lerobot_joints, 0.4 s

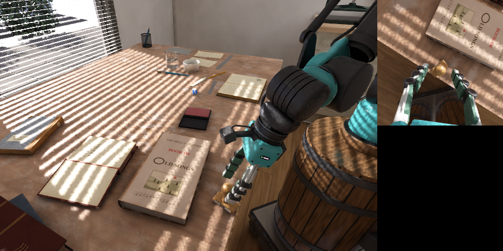R joints -100 22 135 -11 74 35, 150 581 833, 13 30 -94, 92 -40 0, 62. Camera -128 787 1240, 77 -28 -58, -35 -94 -1
{"j1.pos": -99.8, "j2.pos": 22.3, "j3.pos": 134.6, "j4.pos": -10.9, "j5.pos": 74.0, "j6.pos": 35.1, "grip.pos": 53}

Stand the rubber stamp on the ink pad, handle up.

{"j1.pos": -99.5, "j2.pos": 24.1, "j3.pos": 136.4, "j4.pos": -10.8, "j5.pos": 74.0, "j6.pos": 34.8, "grip.pos": 53}
